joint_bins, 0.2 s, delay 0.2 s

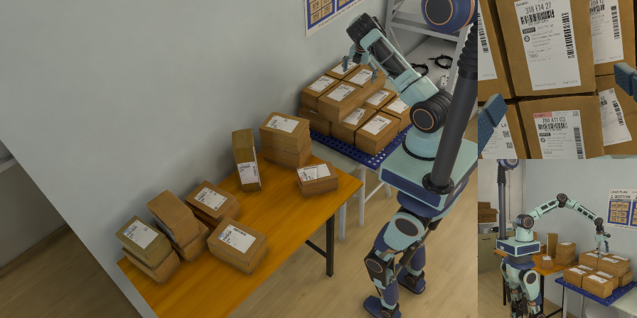R joints 9 59 -46 80 50 47 19, 553 -391 965, 16 -17 -97, -98 -9 -15, 138. Torso joints 450. Base. Camera -331 1011 2027, 60 -41 -68, -67 -72 -16

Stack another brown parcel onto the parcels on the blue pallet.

110 113 130 156 128 115 114 254 128 128 128 128
